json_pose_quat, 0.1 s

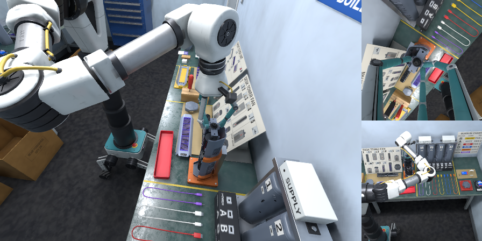R 568 -373 354, 14 1 -99, -99 -3 -14, 22, tips 0 -38 199, 4 6 197, -4 6 198. Base. Camera 500 -735 754, -5 67 -74, 99 12 4
{"arm": {"position": [0.568, -0.373, 0.354], "rotation": [0.052, -0.716, 0.694, -0.046], "gripper": 0.022, "thumb": [0.000, -0.038, 0.199], "index": [0.004, 0.006, 0.197], "middle": [-0.004, 0.006, 0.198]}, "base": [0.000, 0.000, 0.000]}

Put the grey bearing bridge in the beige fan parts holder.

{"arm": {"position": [0.568, -0.363, 0.355], "gripper": 0.023, "thumb": [0.000, -0.016, 0.194], "index": [-0.014, -0.009, 0.186], "middle": [0.018, -0.011, 0.186]}}
